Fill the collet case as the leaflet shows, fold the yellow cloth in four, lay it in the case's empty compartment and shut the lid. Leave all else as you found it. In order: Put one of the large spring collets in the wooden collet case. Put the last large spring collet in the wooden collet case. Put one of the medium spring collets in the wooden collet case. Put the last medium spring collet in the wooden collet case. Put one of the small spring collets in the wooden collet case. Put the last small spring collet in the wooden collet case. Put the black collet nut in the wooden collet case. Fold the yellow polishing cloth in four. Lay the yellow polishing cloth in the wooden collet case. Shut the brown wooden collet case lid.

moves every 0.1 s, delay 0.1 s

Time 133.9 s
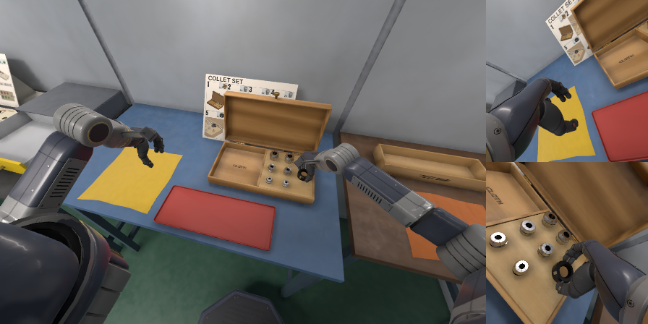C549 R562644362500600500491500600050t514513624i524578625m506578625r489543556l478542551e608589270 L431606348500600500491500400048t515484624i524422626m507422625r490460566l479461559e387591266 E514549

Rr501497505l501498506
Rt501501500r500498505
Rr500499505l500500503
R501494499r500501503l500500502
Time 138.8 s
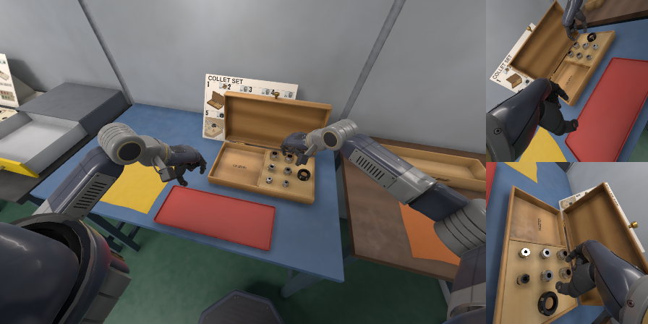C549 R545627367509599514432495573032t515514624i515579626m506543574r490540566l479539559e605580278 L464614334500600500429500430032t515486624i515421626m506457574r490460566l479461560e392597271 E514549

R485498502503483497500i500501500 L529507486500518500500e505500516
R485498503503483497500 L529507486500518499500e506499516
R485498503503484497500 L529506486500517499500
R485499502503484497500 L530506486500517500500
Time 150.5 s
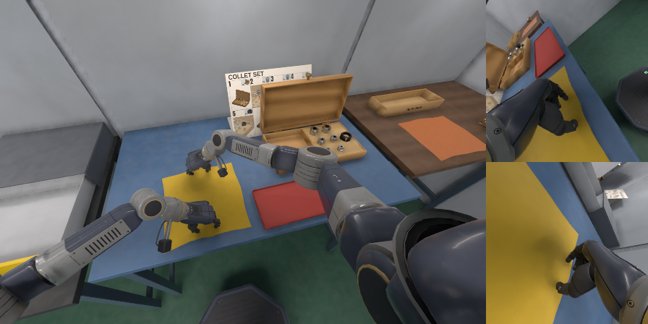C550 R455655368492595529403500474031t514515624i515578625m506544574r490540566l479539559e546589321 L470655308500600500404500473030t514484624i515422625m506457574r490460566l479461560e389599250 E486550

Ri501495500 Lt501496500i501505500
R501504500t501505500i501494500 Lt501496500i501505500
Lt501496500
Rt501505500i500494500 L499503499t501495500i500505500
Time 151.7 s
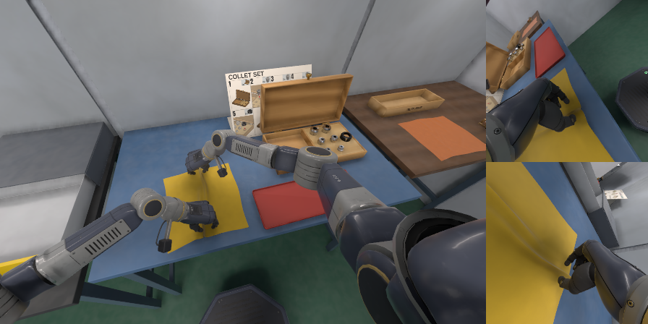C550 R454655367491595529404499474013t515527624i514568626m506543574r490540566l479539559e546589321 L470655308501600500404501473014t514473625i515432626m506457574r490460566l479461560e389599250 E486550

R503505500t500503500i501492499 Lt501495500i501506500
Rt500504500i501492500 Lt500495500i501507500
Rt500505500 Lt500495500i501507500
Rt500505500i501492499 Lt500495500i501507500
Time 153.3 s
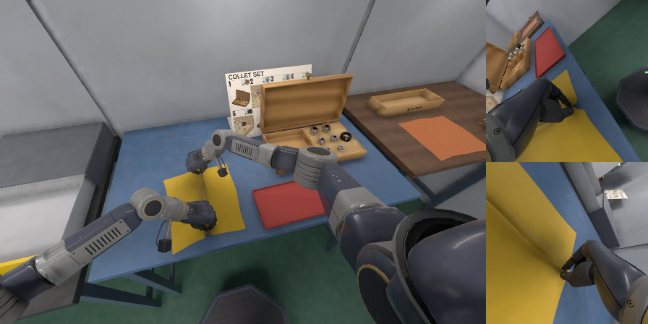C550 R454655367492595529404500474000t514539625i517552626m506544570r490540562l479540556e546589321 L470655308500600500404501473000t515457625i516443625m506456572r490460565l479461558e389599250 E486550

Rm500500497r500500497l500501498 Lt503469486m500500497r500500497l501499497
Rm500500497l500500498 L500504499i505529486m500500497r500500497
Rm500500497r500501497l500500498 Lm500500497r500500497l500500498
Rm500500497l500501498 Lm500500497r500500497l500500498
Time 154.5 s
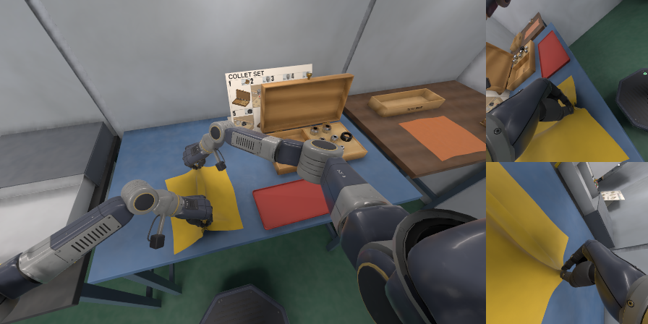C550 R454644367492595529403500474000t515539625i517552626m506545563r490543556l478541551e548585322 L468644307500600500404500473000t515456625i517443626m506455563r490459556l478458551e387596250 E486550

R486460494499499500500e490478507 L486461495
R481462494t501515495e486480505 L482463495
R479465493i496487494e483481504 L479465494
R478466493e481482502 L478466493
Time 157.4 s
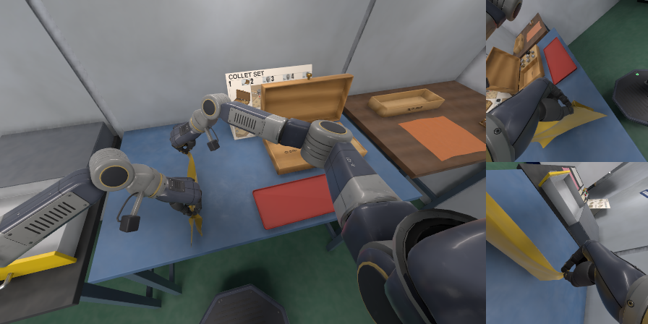C550 R451623365486595527404494473000t507542623i517549625m506545563r490543556l478541551e549574326 L466623306493600498404493474000t515457625i517443626m506455563r490457556l478458551e381580255 E486550

R533529507498500508500 L533529508499499508500e526502540
R533529507498500508500 L533530507499499508500e529504538
R533529507498500508500 L533530507498500508500e532505536
R533530508498500508500 L533530508498500508500e537506534
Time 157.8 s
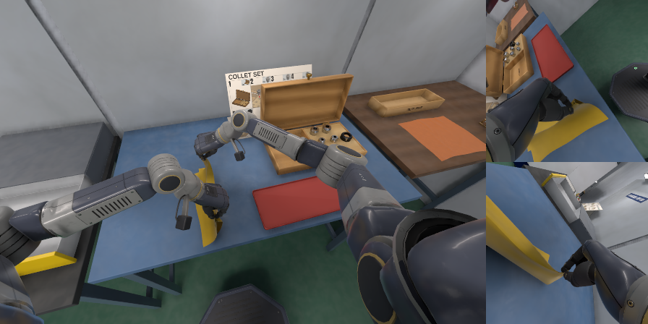C550 R465636369474594523406481474000t507542623i517549625m506545563r490543556l478541551e561588320 L480636310481598494405480474000t515457625i517443626m506455563r490457556l478458551e393581273 E486550

R532530508498500508500 L533529508499500508500e539506530
R531528508498500507500 L531528507499500507500e540506526
R525523506498500506500 L525523505499500506500
R518517503499500504500 L517517503499500504500
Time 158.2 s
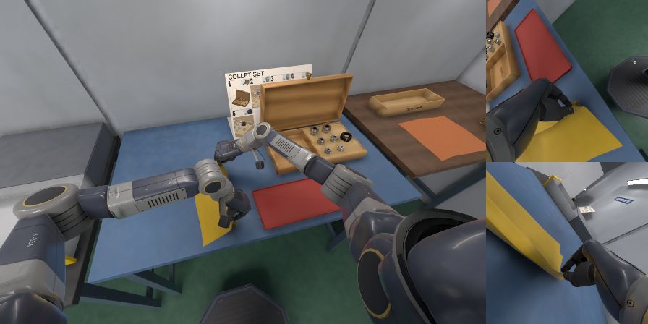C550 R478649373463591520409469475000t507542623i517549625m506545563r490543556l478541551e566599312 L493649313469595491409468475000t515457625i517443626m506455563r490457556l478458551e410584287 E486550

R509508501500500502500 L508508501
hold
L499499499
hold
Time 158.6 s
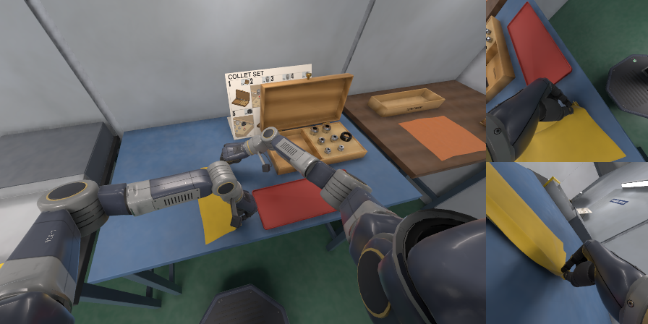C550 R482652374460590520410465475000t507542623i517549625m506545563r490543556l478541551e566602310 L496652314467594491409465475000t515457625i517443626m506455563r490457556l478458551e417585290 E486550

hold
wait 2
R499499498 L499499499
hold
R499500499
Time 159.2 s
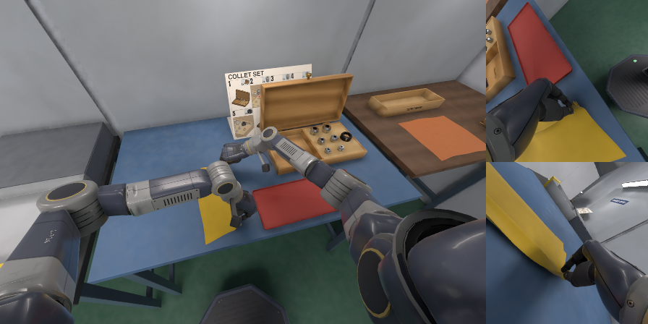C550 R481652374460590520410466475000t507542623i517549625m506545563r490543556l478541551e566602310 L496652314467594491409466475000t515457625i517443626m506455563r490457556l478458551e416585290 E486550

hold
hold
hold
Rt509511497i502488495m500500501r499500501 Lt503473488i504525488m500500501r499500501
Rt508501500i500500499m500499505r500498503l500499501 Lt501490495i501512494m500500502r500501502l501501503
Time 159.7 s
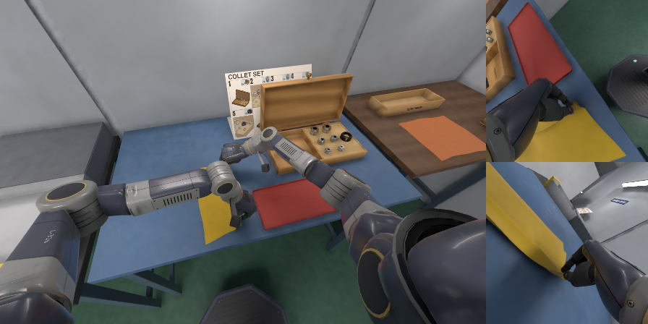C550 R481652374460590520410466475000t507542623i517549625m506545563r490543556l478541551e566602311 L496652314467594491409466475000t515457625i517443626m506455563r490457556l478458551e416585290 E486550

Rt508489501i498513501m500499509r500498505l501498506 Lt500509499i499496499m500500506r500502505l501503505
Rt508485501i497517500m500501507r500498508l501498507 Lt500516500i499491500m500501506r500502508l500502504
Rt506486501i497516500m500500506 Lt501517499i499489500
Rt501493500i499508500r500500504l500500503 Lt500510500i499493501m500500502r500500504l500500502
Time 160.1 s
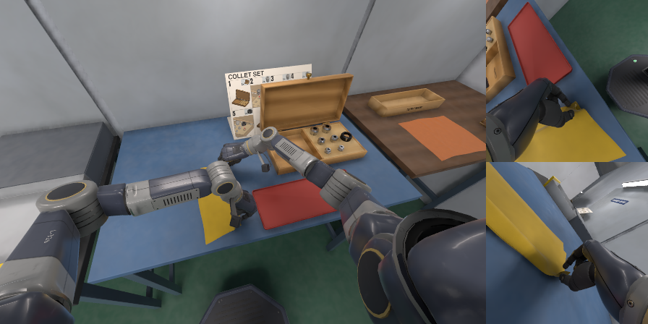C550 R481652374460590520410466475008t515531624i516562625m506545571r490540563l479539557e566602310 L496652314467594491409466475006t515467625i515438625m506456569r490460563l478461556e416585290 E486550

Rt500498500i500502500r500500502 Lt500503500m500500502r500500502
Rl500500501 Lm500500502
Rt500501500 Lt500499500i500501500m500500502l500500502
Lm500500502
Lm500500502
Ll501500501
Lm500500502
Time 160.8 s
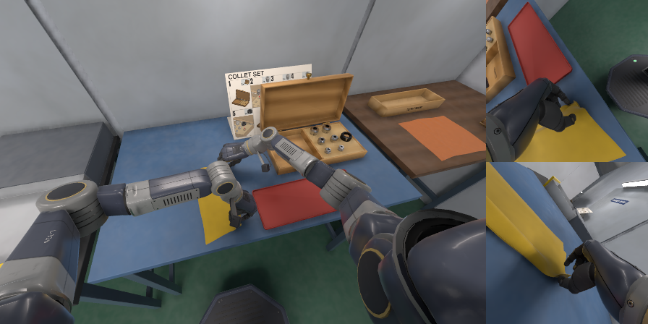C550 R481652374460590520410466475013t515527624i516567625m506544574r490540566l479539559e566602310 L496652314467594491409466475014t515473624i515433626m507456573r490460566l478461559e416585290 E486550

R502494499t500491500i500509500 L502494499t500508500i500492500
R506485500t500486500i500514500 L506484500t500514500i500486500
R510476499498502500500 L506476503500497499500
R513471497495506501500e520491499 L501472505501492497500e494489502
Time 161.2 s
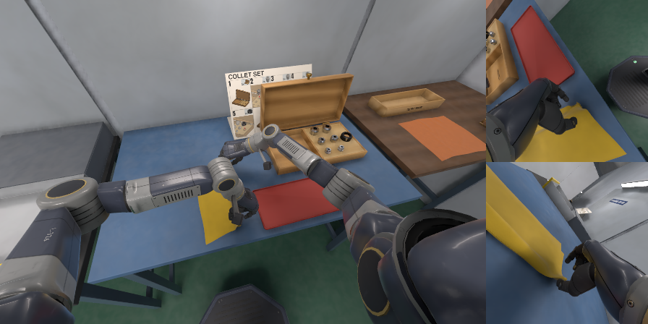C550 R483648374461590520409466475028t515517624i516577625m506544574r490540566l479539559e568601310 L498647315467594491409466475028t515482624i515423626m507456575r490460566l479461559e417584291 E486550

R513476495493510501500 L492476506501487495500e484492495
R509486493491513501500 L484487505500484493500
R505494491490514501500 L479495505500483492500
R504497490490514501500 L478498505501483493500
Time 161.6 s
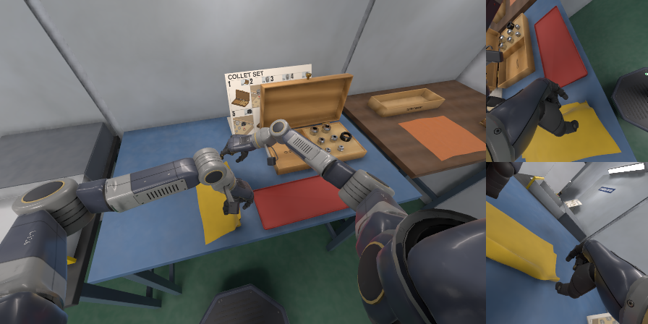C550 R488640372462591515407462495033t515514624i516580625m506544574r490540566l479539559e577599308 L494640318478596486414474456034t515487624i515419626m507456575r490460566l479461559e411581289 E486550

R504498490490514501500 L479498504501483493500
R505498490490514502500 L479499504500483493500
R505498490490514502500 L479499504500483493500e480508477
R505498490490514501500 L479498504501484493500
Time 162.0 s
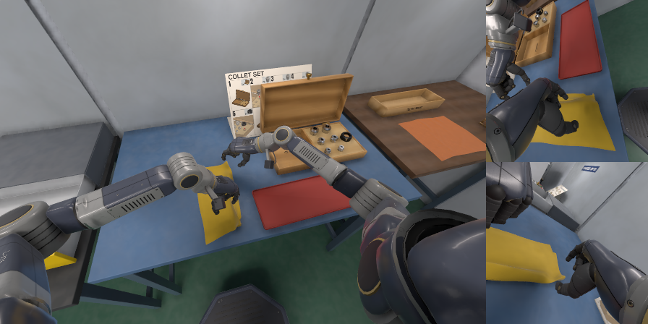C550 R490639368463592509410462521034t515513624i516580625m506544574r490540566l479539559e583601303 L485639320493598482426483434035t515487624i515419626m507456575r490460566l479461559e400586278 E486550

R504498490490514501500e513496494 L480498505501484493500
R504498490490514501500 L481499505501483493500
R504498489490514501500 L481499505500483493500
R504498489490514501500 L482498505500483493500
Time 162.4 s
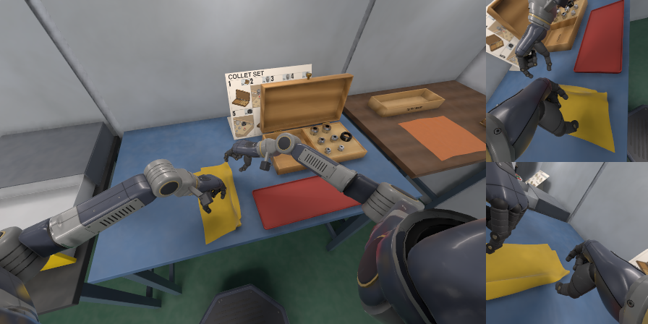C550 R492639364462593503418465545034t515513624i516580625m506544574r490540566l479539559e589600299 L477638323509598484444492417035t515487624i515419626m507456575r490460566l479461559e393591267 E486550

R504498489490514501500 L484498506501483493500
R503498488490514502500e510493496 L485499507501483493500
R502498488490514502500 L485499507501483493500
R502498488490514501500 L487499507501484493500e500511483
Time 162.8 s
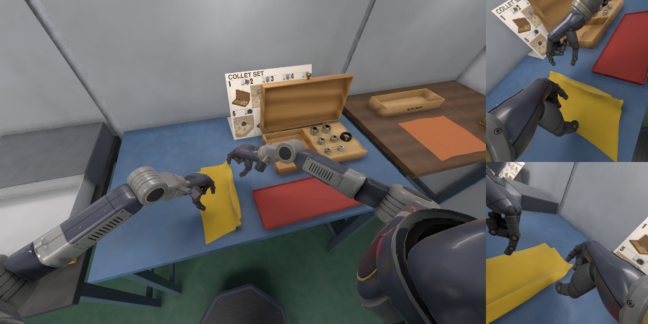C550 R494638359460592497431472567034t515513624i516580625m506544574r490540566l479539559e594598297 L470638326524597489467497406035t515487624i515419626m507456575r490460566l479461559e390597257 E486550

R501499487490514501500 L488499507500484493500e501511485
R501499486489514501500 L488499508500483493500e504514485
R501498486489514501500 L489499508501483493500e507515485
R501498487490514501500 L489499508501483493500e508515486
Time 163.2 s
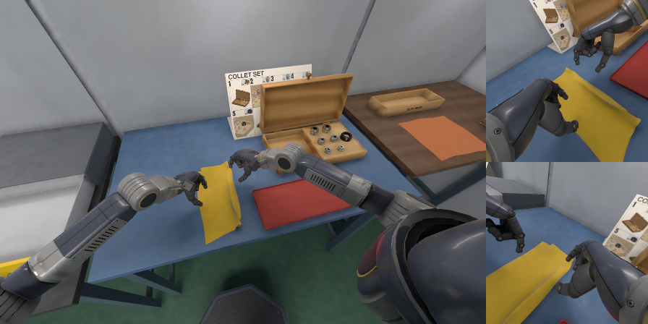C550 R494637353458590491447483583034t515513624i516580625m506544574r490540566l479539559e596599293 L465637331536593497492500400035t515487624i515419626m507456575r490460566l479461559e391602249 E486550

R501499487490514501500 L490499508501483493500
R500499487490514501500 L490499508501483493500
R500498489492512501500 L491499507501486494500
R501498491494509501500 L493499505500489495500
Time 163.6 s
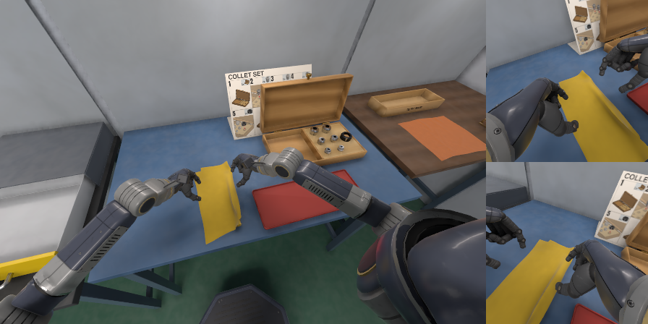C550 R494637348454588488467496594034t515513624i516580625m506544574r490540566l479539559e594606288 L461637335546589509518501402035t515487624i515419626m507456575r490460566l479461559e396610243 E486550

R501499494496505500500 L496499503500493497500
R500500497498502500500 L498500500
hold
hold
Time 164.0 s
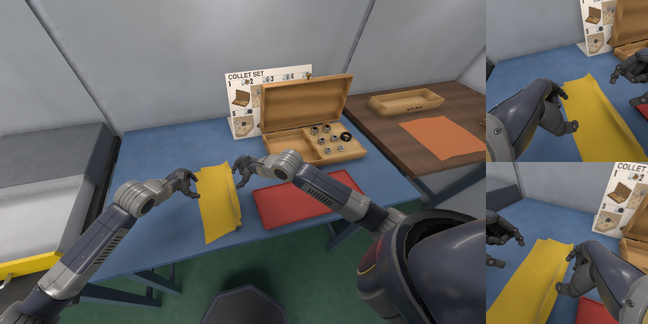C550 R494637346452587487474500596034t515513624i516580625m506544574r490540566l479539559e592608287 L459637336548587513526500404035t515487624i515419626m507456575r490460566l479461559e398613241 E486550

hold
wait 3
L497504507499498500500
L493510517498496500500
L489516528498495499500e501495520
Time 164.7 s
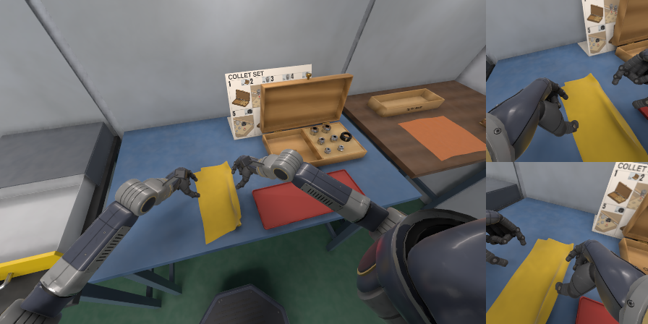C550 R494637346452587487473500596034t515513624i516580625m506544574r490540566l479539559e592608287 L458638339548587513528499404035t515487624i515419626m507456575r490460566l479461559e399613242 E486550

L486520534497494499500e501493525
L486523535497494499500e505494525
L488524531498494499500e507496522
L492523519499496500500
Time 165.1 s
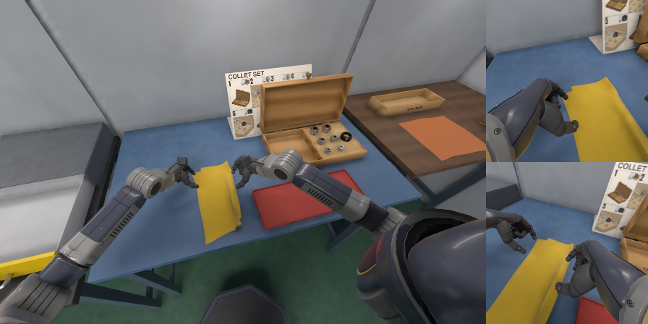C550 R494637346452587487473500596034t515513624i516580625m506544574r490540566l479539559e592608286 L453648354548587513536494407035t515487624i515419626m507456575r490460566l479461560e400610251 E486550

L496519507
L499511500
hold
hold
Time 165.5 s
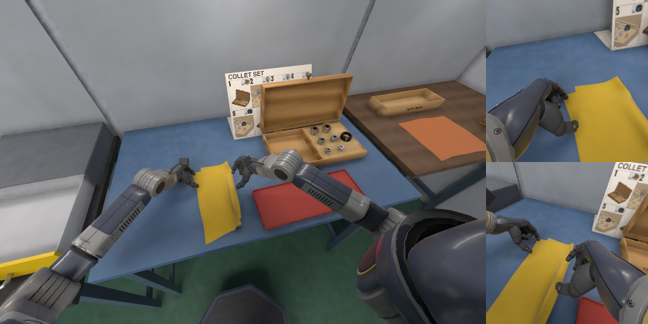C550 R494637346452587487473500596034t515513624i516580625m506544574r490540566l479539559e592608286 L451655357547587513538494408035t515487624i515419626m507456575r490460566l479461560e402611255 E486550

Li500501499
L501501499
L501502499
L502502499i499501500
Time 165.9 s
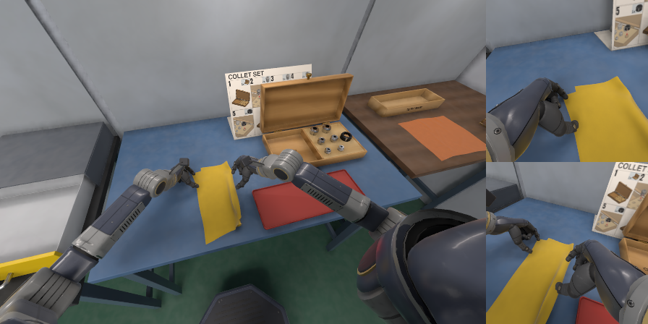C550 R494637346452587487473500596034t515513624i516580625m506544574r490540566l479539559e592608286 L451655357547587514538494408035t515487624i515420625m507456575r490460566l479461560e402611254 E486550

L502503498
hold
hold
L502504499i500501501
L503504501499502500500
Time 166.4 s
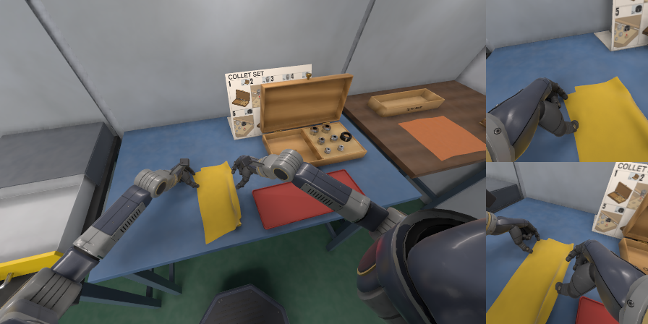C550 R494637346452587487473500596034t515513624i516580625m506544574r490540566l479539559e592608287 L451655358547587514538494408035t515487624i515420625m507456575r490460566l479461560e402611255 E486550

L504504503500504500500
L505503505501505500500
L506503506502505500500i499497500
L506502506502506500500
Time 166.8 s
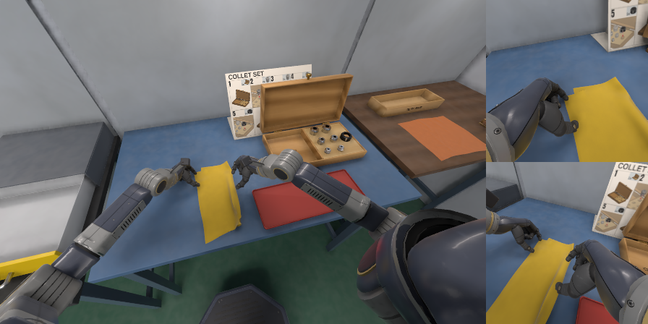C550 R494637346452587487473500596034t515513624i516580625m506544574r490540566l479539559e592608287 L452655360547587514534496406033t515487624i515423625m507456575r490460566l479461560e402610257 E486550

L505501506502506501500i499496500
L504501507502506501500i500496500
L504501506502505500500i500496500
L503501503502503500500i500496500
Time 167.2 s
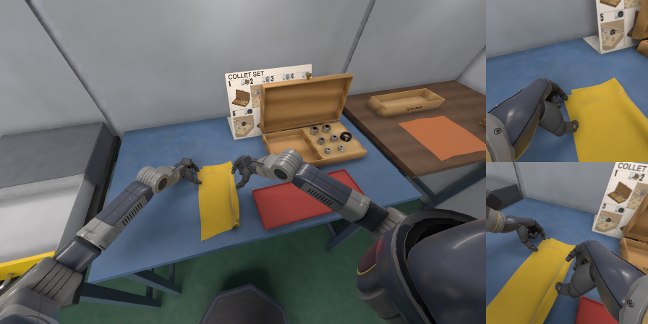C550 R494637346452587487473500596034t515513624i516580625m506544574r490540566l479539559e592608287 L454655363548587513526500403034t515487624i515421625m507456575r490460566l479461560e402608259 E486550

Li500499500
Li500501500
Lt499498500
L500499499i500502500
L498490498t498498500
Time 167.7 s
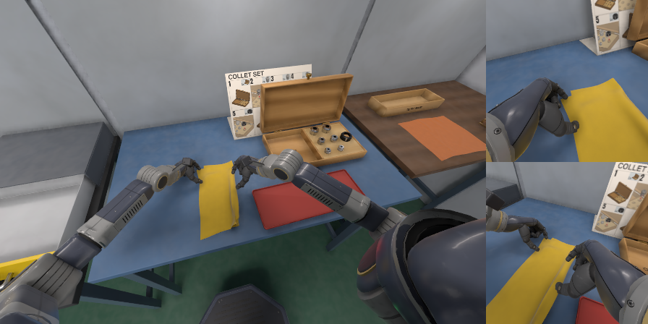C550 R494637346452587487473500596034t515513624i516580625m506544574r490540566l479539559e592608287 L455655364548587513523502403036t516488624i515419625m507456575r490460566l479461560e402608260 E486550

L497480494
L503476481500499500500t500499500
L511479466499499500500t501500500e494506479
L516485456499499500500e498511473
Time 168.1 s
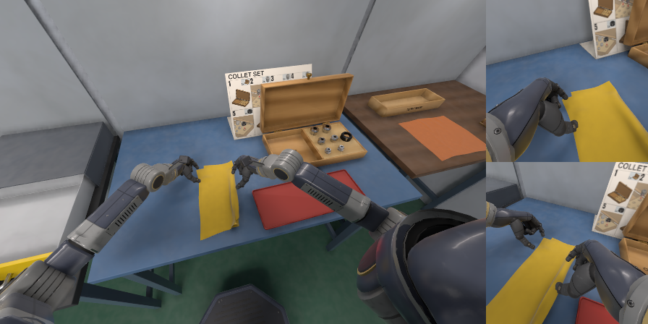C550 R495637346452587487473500596034t515513624i516580625m506544574r490540566l479539559e592608286 L456647358548587513524501403033t514486624i515420625m507456575r490460566l479461560e400608257 E486550

L518491455499499500500e504515471
L516494463499499500500e506514477
L512496474499499500500e505509484
L506498486
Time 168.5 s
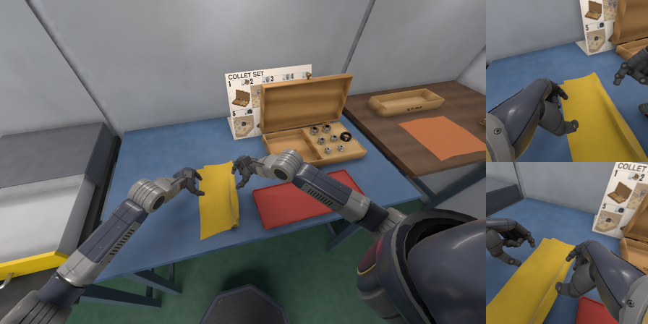C550 R494637346452587487473500596034t515513624i516580625m506544574r490540566l479539559e592608287 L462643342547587514527501404034t515486624i515420625m507456575r490460566l479461560e401614245 E486550

L502500495
hold
hold
hold
R496508499 L504505500
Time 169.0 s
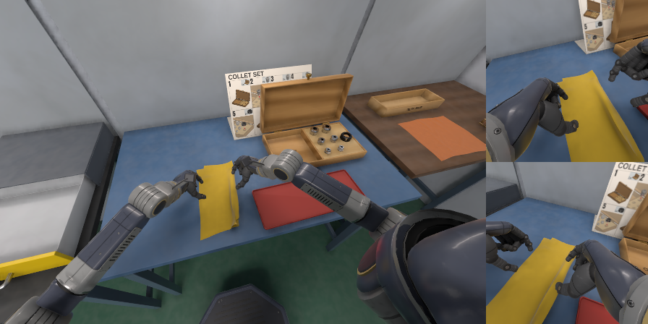C550 R494637346452587487473500596034t515513624i516580625m506544574r490540566l479539559e592608286 L463643339548587513527500404034t515486624i515420625m507456575r490460566l479461560e402615242 E486550

R491519499 L509511501
R487529499e489510499 L511518502
R486535500e487511498 L511522502
R490531500e489510496 L506520501
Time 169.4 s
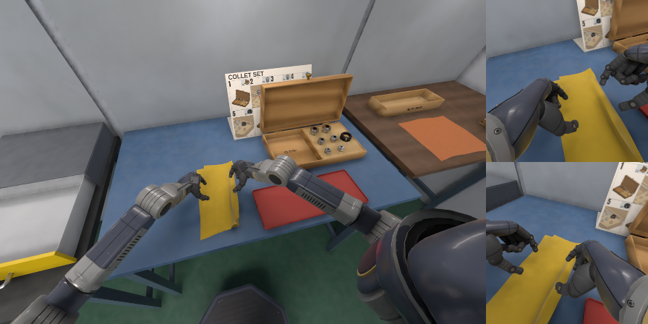C550 R491645346452587486473500596034t515513624i516580625m506544574r490540566l479539559e589611286 L466648340548587513526500404034t515486624i515420625m507456575r490460566l479461560e404617243 E486550

R496522499e494507495 L502515499
R500511498 L500508498
R501503499
hold
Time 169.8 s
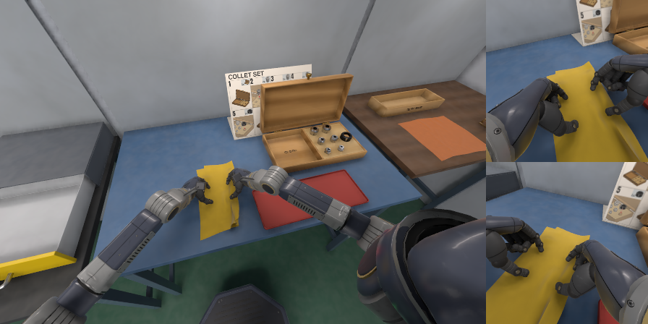C550 R488655346452587486473500596034t515513624i516580625m506544574r490540566l479539559e586614284 L468655340548587513527500404034t515486624i515420625m507456575r490460566l479461560e407619242 E486550

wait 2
Ri499500500
hold
R499501499 L501501499i501500500
R499502498 L502503500
R499503498 L503504500t500501500
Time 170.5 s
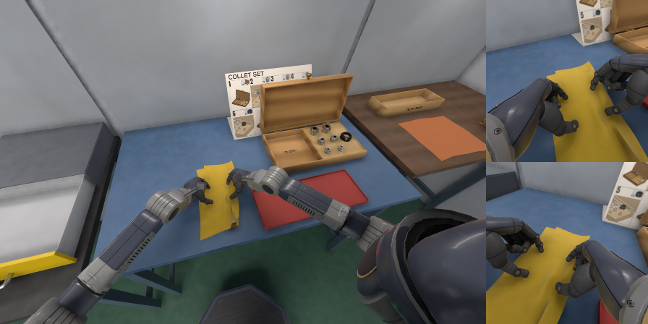C550 R488655346452587487473500596034t515513624i515580625m506544574r490540566l479539559e586614284 L468655341548587513527500404034t515486624i515420625m507456575r490460566l479461560e407619242 E486550

hold
R499504499t499500500 L502505499t499501500
R498504499 Li499500500
Rt499500500 L501504499t498501500
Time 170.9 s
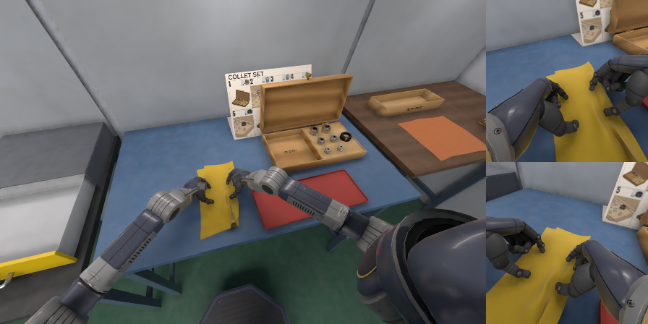C550 R488655347452587487474500596034t516513624i515580625m506544574r490540566l479539559e586615285 L468655341548587514527501404034t516486624i516420625m507456575r490460566l479461560e407619243 E486550

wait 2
Rt499505500i500495500 Lt499495500i500505500
L501505499
R499505498
Rt499505500i500495500 Lt499496500i500505500
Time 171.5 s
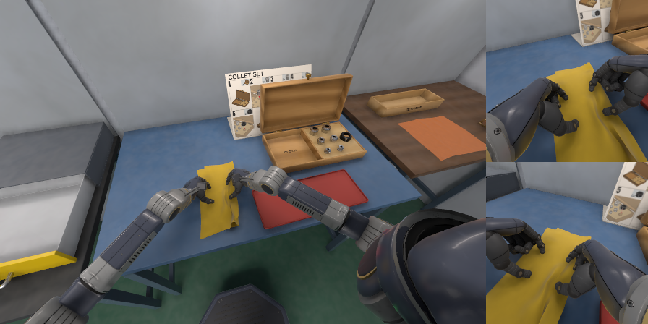C550 R487655347452587487474500596031t516514624i515578625m506544574r490540566l479539559e585615285 L469655341548587514527501404031t516485624i515422625m507456575r490460566l479461560e408619243 E486550

L500505499499500500500t498496500
Ri500495500 Li499504500
Rt499505500i500496500 Lt498496500i499504500
Ri500496500 Lt498496500i499504500
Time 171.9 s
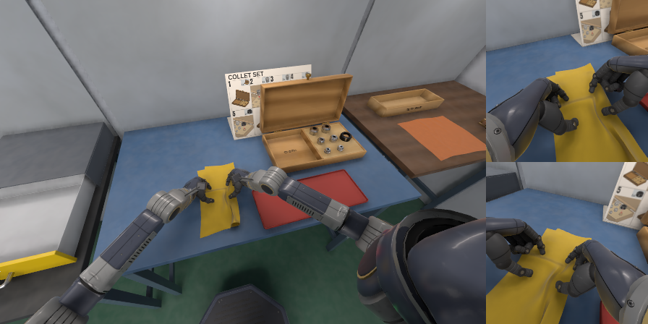C550 R487655347452587487473500596028t516516625i515574625m506544574r490540566l479539559e585615285 L469655341548586514527500404028t517483624i516425625m507456575r490460566l479461560e407619243 E486550

Rt499505500i500496500 L500505499t498496500i499505500
Rt499506500i500496500 Lt499495500i500505500
Ri499496500 Li500505500
Rt498506500i499496500 Lt499495500i500505500
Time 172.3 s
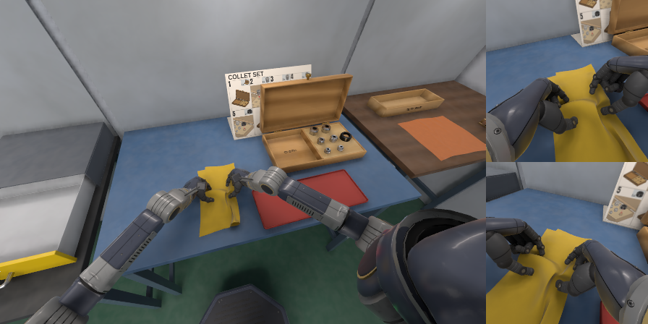C550 R487655347452587487473500596024t517518625i516571625m506544574r490540566l479539559e585615285 L469655342548586514527501404023t517479625i515428626m507456575r490460566l479461560e407619243 E486550

Rt498506499i499495500 Lt498495500i499505500
R500506499t498506500i500495500 Lt498495500i499505500
Rt498506500i500494500 Lt498495500i499506500
R500506498t499505500i500494500 Lt498495500i500506500
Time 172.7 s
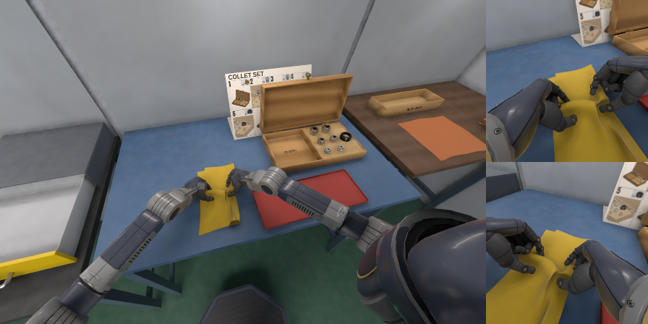C550 R487655347451586487474499596017t516524625i515568626m506544574r490540566l479539559e585615285 L469655342548586514527501404016t517474625i515432626m507456575r490460566l479461560e408619243 E486550

Rt498507499i500494499 Lt498495500i500507500
Rt498507499i500493499 Lt499494500i501507500
Ri500494500 Lt499494499i501507499
Rt498505499 L501506499t498493499i500507499
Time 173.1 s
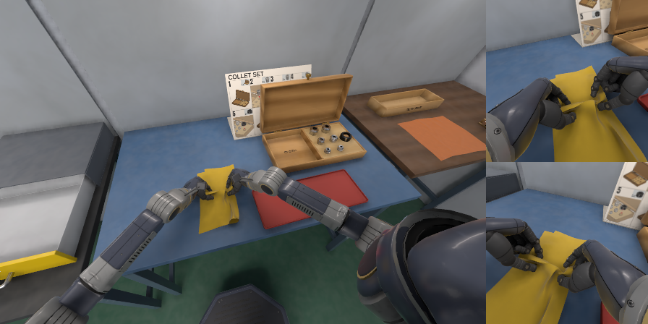C550 R487655347451586487474499596009t517529625i516561625m506544574r490540566l479539559e585615285 L469655342548586514527501404007t517469625i516439626m507456575r490460566l479461560e408619243 E486550

Rt498505500i500495500 Lt498493499i500506499
Rt498504500i500497500 L500505499i500505500
Rt499504500i500500499 Lt498496500i500500499
Rt499506500 Lt499489496i502511496m500500499r500500499l500500499
